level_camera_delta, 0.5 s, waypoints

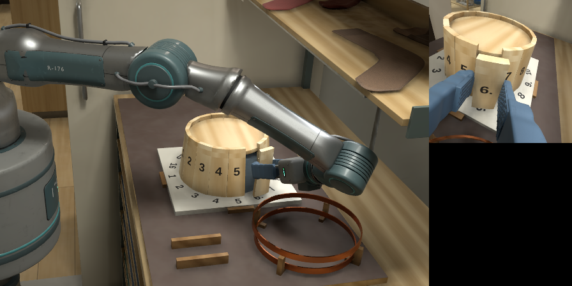R 159 592 1036, -43 46 78, 89 5 46, 37. Base. Camera 701, 2 46 89, 100 -5 0

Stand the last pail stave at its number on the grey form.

R498500503500500500490 B500500500
